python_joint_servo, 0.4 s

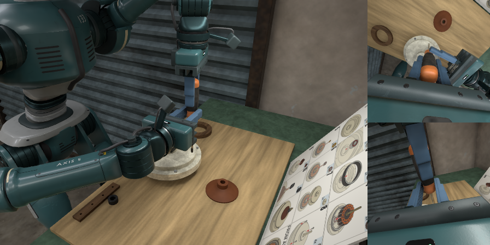R joints 54 33 -62 90 -35 43 -82, 485 35 1025, -1 100 0, 100 1 0, 27. L joints 125 12 -120 82 -52 77 71, 484 40 1061, 0 0 -100, 26 -97 0, 29. Torso joints 383. Base. Camera 759 -464 1318, -44 75 -49, 86 51 0
right.servo_j([0.944, 0.581, -1.089, 1.570, -0.616, 0.745, -1.438])
right.gripper.move(0.027)
left.servo_j([2.178, 0.214, -2.091, 1.438, -0.914, 1.338, 1.247])
left.gripper.move(0.029)
torso.move(0.383)
base.move(0.000, 0.000, 0.000)

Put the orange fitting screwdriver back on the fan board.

right.servo_j([0.944, 0.581, -1.089, 1.570, -0.615, 0.745, -1.437])
right.gripper.move(0.002)
left.gripper.move(0.048)
